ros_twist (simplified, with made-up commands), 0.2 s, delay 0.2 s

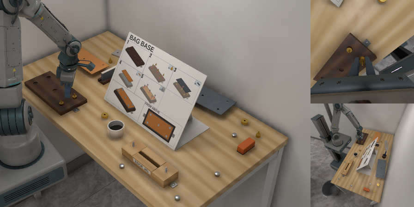R 344 189 74, -11 8 -99, -58 -82 0, 16. Base. Camera -254 -1243 1202, 46 64 -62, 81 -58 0

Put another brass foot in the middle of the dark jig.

twist: {linear: {x: 0.008, y: 0.181, z: -0.031}, angular: {x: 0.02, y: -0.01, z: -0.09}}
gripper: {position: 0.000}
cmd_vel: {linear: {x: 0.000, y: 0.000}, angular: {z: 0.00}}
